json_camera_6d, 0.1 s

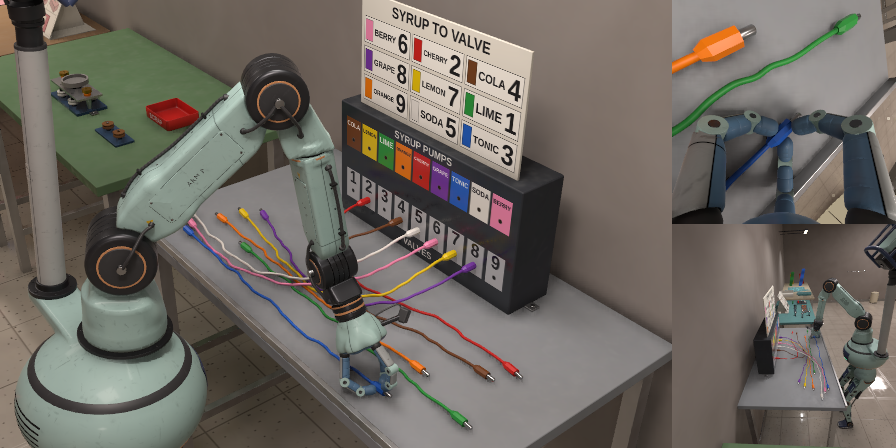R 83 305 1598, 36 93 9, -39 24 -89, 17, tips 0 -16 131, 15 9 131, -13 9 131. Base. Camera 1101, 0 -85 -52
{"arm": {"position": [0.083, 0.305, 1.598], "rotation": [0.846, -0.289, -0.447, -0.389, 0.237, -0.890], "gripper": 0.017, "thumb": [0.000, -0.016, 0.131], "index": [0.015, 0.009, 0.131], "middle": [-0.013, 0.009, 0.131]}, "base": [0.000, 0.000, 0.000]}

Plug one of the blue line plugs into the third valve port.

{"arm": {"position": [0.083, 0.307, 1.599], "rotation": [0.848, -0.290, -0.444, -0.387, 0.232, -0.892], "gripper": 0.002, "thumb": [0.000, -0.014, 0.131], "index": [0.013, 0.008, 0.130], "middle": [-0.012, 0.007, 0.130]}, "base": [0.000, 0.000, 0.000]}
